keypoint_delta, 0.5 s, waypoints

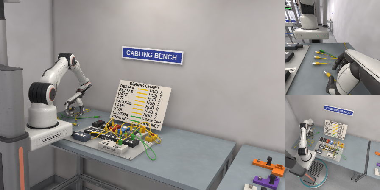R -454 640 1954, 29 86 -42, -82 -1 -58, 12, tips 24 43 155, 25 91 156, 9 62 106, -14 57 94, -31 56 84. Base. Camera 671, 1 22 97, 100 -6 0

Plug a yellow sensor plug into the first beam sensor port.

R525526493461498468460498491t500500500i500500500m500500500l500500500 B500500500
